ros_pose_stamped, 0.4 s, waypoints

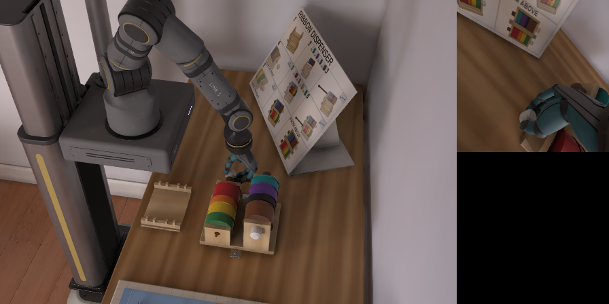R 324 -44 39, -53 0 -85, 85 0 -53, 16, tips 12 24 104, 18 52 105, 4 53 105. Base. Camera 481 -948 1024, -13 70 -70, 98 18 0
pose: {position: {x: 0.3243, y: -0.0442, z: 0.0388}, orientation: {x: -0.679, y: -0.681, z: 0.194, w: 0.194}}
gripper: {position: 0.0164}
thumb: {thumb_x: 0.0123, thumb_y: 0.0235, thumb_z: 0.1045}
index: {index_x: 0.0176, index_y: 0.0525, index_z: 0.1050}
middle: {middle_x: 0.0037, middle_y: 0.0526, middle_z: 0.1053}
base: {forward: 0.0000, left: 0.0000, turn_left: 0.000}

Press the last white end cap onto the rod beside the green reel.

pose: {position: {x: 0.3245, y: -0.0500, z: 0.0385}, orientation: {x: -0.679, y: -0.681, z: 0.194, w: 0.194}}
gripper: {position: 0.0013}
thumb: {thumb_x: 0.0134, thumb_y: 0.0355, thumb_z: 0.1015}
index: {index_x: 0.0171, index_y: 0.0444, index_z: 0.1023}
middle: {middle_x: 0.0041, middle_y: 0.0477, middle_z: 0.1035}
base: {forward: 0.0006, left: -0.0001, turn_left: 0.000}
